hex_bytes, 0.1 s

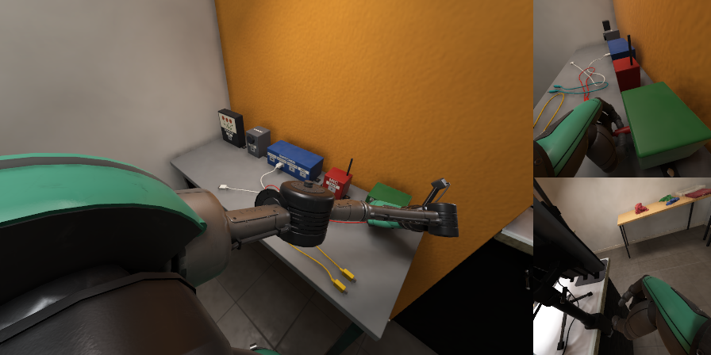R 697 312 67, 62 63 47, 50 15 -86, 10, tips 15 29 124, 15 65 125, 7 44 74, -10 40 66, -21 39 60. L 346 521 410, 26 90 35, 80 0 -61, 1, tips 16 -35 106, 18 -56 108, 6 -45 63, -10 -43 56, -22 -42 50. Base. Head 43 38. Camera 553, -2 64 77, 100 3 0

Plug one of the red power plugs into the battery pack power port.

800800800800800800E48800800800800800800800800800800800800800800800800800800800800800FFF800800800800800800800800800800800800800800800800800800800800
